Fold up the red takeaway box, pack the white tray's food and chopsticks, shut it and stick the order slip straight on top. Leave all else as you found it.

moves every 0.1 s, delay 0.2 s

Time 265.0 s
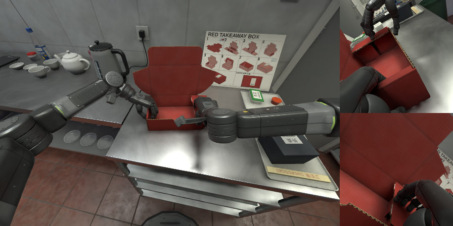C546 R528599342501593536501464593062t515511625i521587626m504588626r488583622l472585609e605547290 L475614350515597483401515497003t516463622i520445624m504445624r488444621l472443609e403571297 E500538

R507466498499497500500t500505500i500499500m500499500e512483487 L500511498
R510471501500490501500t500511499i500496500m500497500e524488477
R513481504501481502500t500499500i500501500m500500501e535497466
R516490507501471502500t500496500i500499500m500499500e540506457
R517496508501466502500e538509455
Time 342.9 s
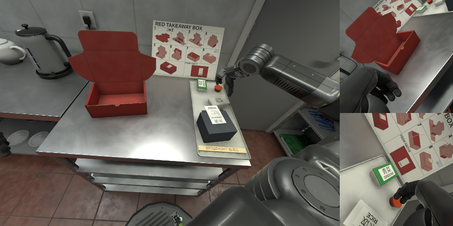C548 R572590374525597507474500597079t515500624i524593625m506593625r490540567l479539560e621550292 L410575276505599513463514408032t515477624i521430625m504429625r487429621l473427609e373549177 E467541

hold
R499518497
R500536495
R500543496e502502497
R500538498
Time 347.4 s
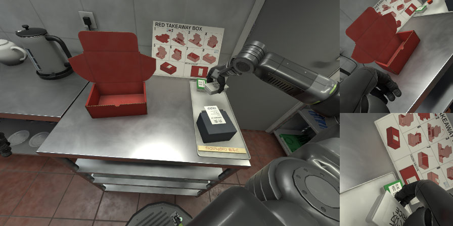C548 R557588373523597512456499590049t515515624i524579625m506579625r490542556l478542551e618551297 L409575276505599513463514408032t515477624i521430625m504429625r487429621l473427609e373549177 E467541

R445499495501479501500
R446499496501479501500
R446499496500479501500e476499528
R446499496500479501500e474499527
R446498495501479501500
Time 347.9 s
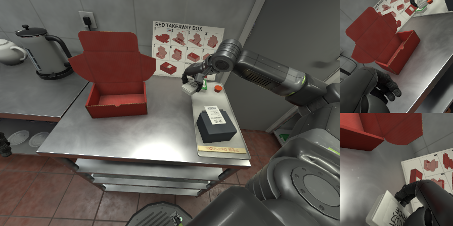C548 R529588371516597520427498568049t515515624i524578625m506579625r490542556l478542551e609552311 L410575276505599513463514408032t515477624i521430625m504429625r487429621l473427609e373549177 E467541

R446499495501479501500
R447498496501478501500
R447499495500478501500
R447499495500479501500
R447499496501479501500
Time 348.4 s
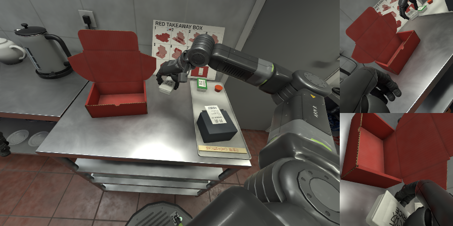C548 R502588369507597525407497537049t515515624i524578625m506579625r490542556l478542551e594552324 L410575276505599513463514408032t515477624i521430625m504429625r487429621l473427609e374549176 E467541

R447498496501479502500
R447499496501479502500
R447499496500479501500e452502515
R450499496501480501500e452501512
R467498497501487501500
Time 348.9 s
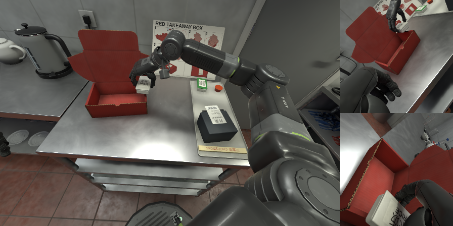C548 R478588368497597525400496504049t515515624i524578625m506579625r490542556l478542551e574554334 L410575276505599513463514408032t515477624i521430625m504429625r487429621l473427609e374549176 E467541

hold
R501498499
hold
hold
hold
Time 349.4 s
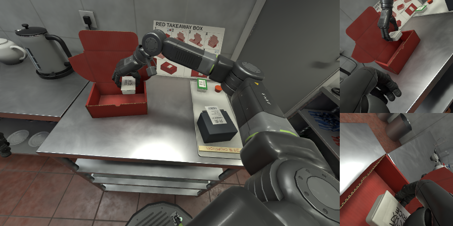C548 R461589367491596525402495482049t515515624i524579625m506579625r490542556l478542551e561555338 L410575276505599513463514408032t515477624i521430625m504429625r487429621l473427609e374549176 E467541

hold
R502499500
hold
hold
R501498499
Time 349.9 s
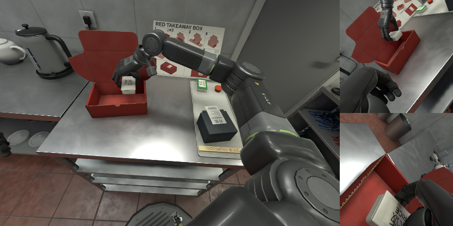C548 R461589367491596525402495482049t515515624i524579625m506579625r490542556l478542551e561555337 L410575276505599513463514408032t515477624i521430625m504429625r487429621l473427609e374549176 E467541

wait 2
R501513499501501497500
R500528499501501495500
R500537499
R500534500
R501531499
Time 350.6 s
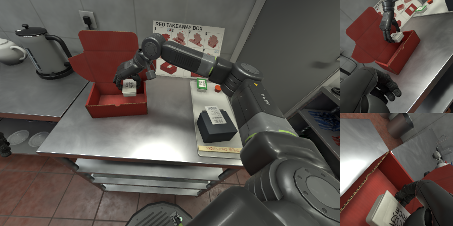C548 R461594367494597525401499483049t515515624i524579625m506579625r490542556l478542551e560556338 L410575276505599513463514408032t515477624i521430625m504429625r487429621l473427609e374549176 E467541

R501528499e500510499
R501523499
R501517500
R501509499
hold
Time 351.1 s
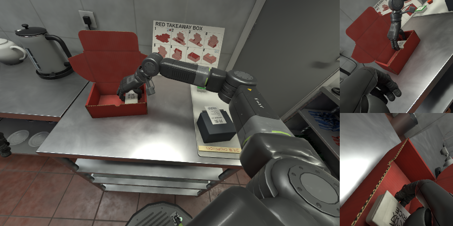C548 R461609367495597525401500483049t515515624i524579625m506579625r490542556l478542551e560562337 L410575276505599513463514408032t515477624i521430625m504429625r487429621l473427609e374549176 E467541

hold
R501500499500500499500t500511499i500494499m500494499
Rt501500500i500499500m500499500
Rt500499500i500501500m500501500
Rt500499500i500502500m500502500
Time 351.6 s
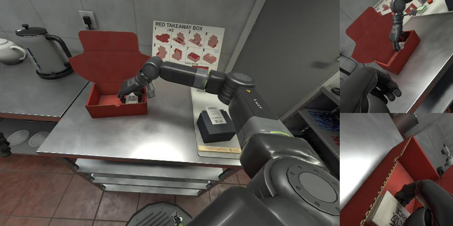C548 R461612367495597526401500483049t515515624i524579625m506579625r490542556l478542551e560564337 L410575276505599513463514408032t515477624i521430625m504429625r487429621l473427609e374549176 E467541

Rt500499500i500502500m500502500
Rt500498500i500503500m500503500
Rt500493500i500508500m500507500r500500503l500499503
Ri500507500r500499504
Ri500504500r500497505l501498506
Rr500499505l500499503
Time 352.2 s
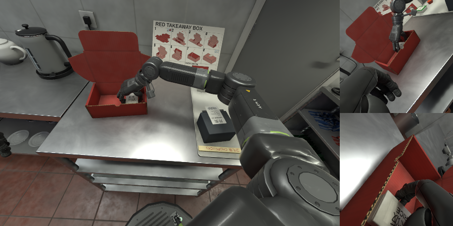C548 R462612367496597525401500483063t515508624i524586625m506586625r490542558l478541552e560564337 L410575276505599513463514408032t515477624i521430625m504429625r487429621l473427609e374549176 E467541

Rm500501500r500500504l500500503
Rr500501503l500500502
R500490500r500500502
R500477500r500500502
R501463500500500503500l501500501
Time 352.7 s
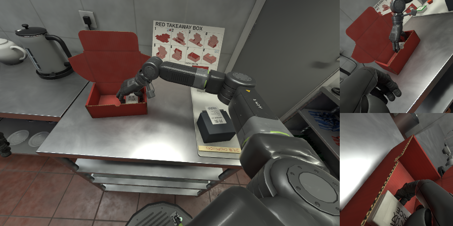C548 R462612367496597525401500483068t515505624i524588625m506588625r490541564l478540558e560564337 L410575276505599513463514408032t515477624i521430625m504429625r487429621l473427609e374549176 E467541

R502457499499498508500r500500501
R509458501498497511500
R520463503498498512500l500499501e526494495
R536470506498500509500e537494491
R552478508499502505500e545494486
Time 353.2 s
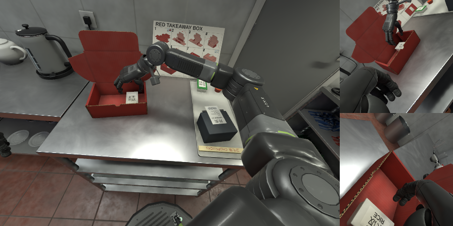C548 R463594367485596524402490481068t515505624i524588625m506588625r490540566l479540559e564560337 L410575276505599513463514408032t515477624i521430625m504429625r487429621l473427609e374549176 E467541

R563484509499504502500
R567486510499504500500
R565489513500504499500
R563491518500505498500
R559494524499507496500
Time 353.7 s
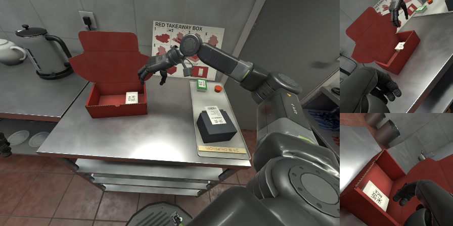C548 R490585372480595524403483485068t515505624i524588625m506588625r490540566l479539560e585557329 L410575276505599513463514408032t515477624i521430625m504429625r487429621l473427609e373549176 E467541

R557497531499508495500
R555499534500508494500e511494492
R554500536500508494500e506494496
R553499535500509494500e503495498
R554501536500509494500e500497500
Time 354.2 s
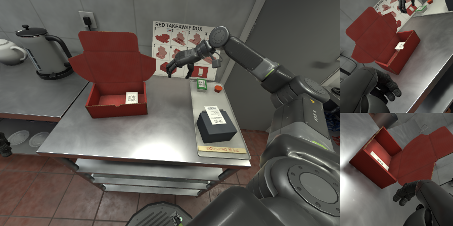C548 R516584384488596525401489496068t515505624i524588625m506588625r490540566l479539560e597555321 L409575276505599513463514408032t515477624i521430625m504429625r487429621l473427609e373549176 E467541

R553501535501508494500
R550504533501507494500
R545508530500505496500
R539516526500503498500
R528517517
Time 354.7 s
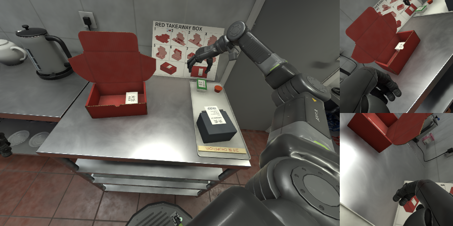C548 R546585404502597526401499511068t515505624i524588625m506588625r490540566l479539560e597554322 L409575276505599513463514408032t515477624i521430625m504429625r487429621l473427609e373549176 E467541

R513509508
R504501501501500499500
hold
hold
hold
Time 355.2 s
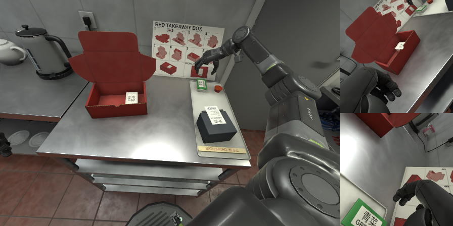C548 R555591410503597525401499512068t515505624i524588625m506588625r490540566l479539560e594555324 L409575276505599513463514408032t515477624i521430625m504429625r487429621l473427609e373549176 E467541

hold
hold
R499498498
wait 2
R500498499
hold
R500501499t500498500i500503500m500503500
R502517496t500495500i500505500m500505500
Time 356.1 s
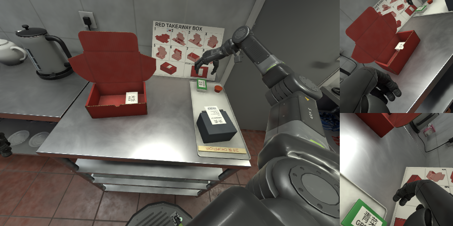C548 R555591410503597526401500512068t515505624i524588625m506588625r490540566l479539560e594555324 L409575276505599513463514408032t515477624i521430625m504429625r487429621l473427609e373549176 E467541

R503534494
R504542495
R501537498
R500530499
R499522499e500503500
